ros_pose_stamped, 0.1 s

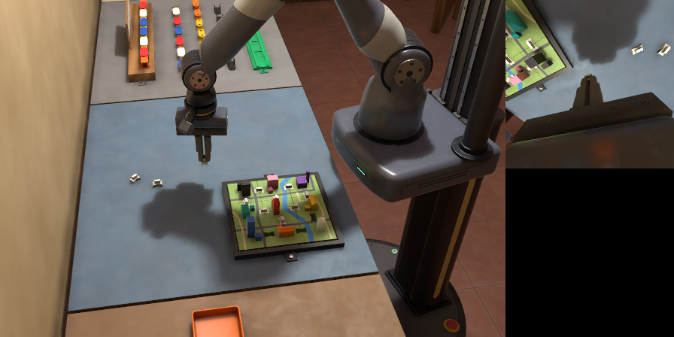R 486 -96 933, 0 0 -100, 93 -37 0, 5. Base. Camera 753 916 1768, -27 -71 -64, -93 36 -1
pose: {position: {x: 0.4862, y: -0.0960, z: 0.9331}, orientation: {x: 0.828, y: 0.561, z: 0.001, w: 0.002}}
gripper: {position: 0.0047}
base: {forward: 0.0000, left: 0.0000, turn_left: 0.000}

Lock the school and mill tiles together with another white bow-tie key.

pose: {position: {x: 0.4514, y: -0.0529, z: 0.9417}, orientation: {x: 0.818, y: 0.576, z: -0.001, w: -0.002}}
gripper: {position: 0.0000}
base: {forward: 0.0000, left: 0.0001, turn_left: 0.000}
